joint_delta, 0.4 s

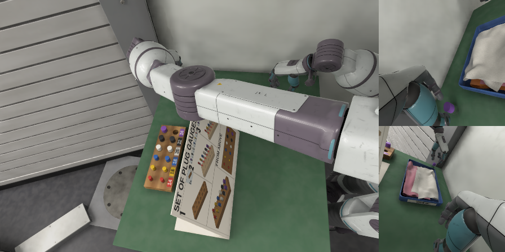R joints 8 23 -27 138 1 -92 30, 443 -101 88, 0 -1 -100, 100 9 0, 36, tips 21 29 154, 30 86 154, 6 86 154. L joints 87 17 -103 31 138 -61 -101, 890 130 68, 17 -1 -99, 8 100 0, 20, tips 21 -30 153, 23 -86 155, 9 -54 93. Torso joints 555. Base. Camera 122 564 945, 47 -27 -84, -68 -72 -14

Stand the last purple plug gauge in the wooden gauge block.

Rt500500499i500500500m500500500 L499501500503499503500499t500500500i499500500m500500500 B500500500
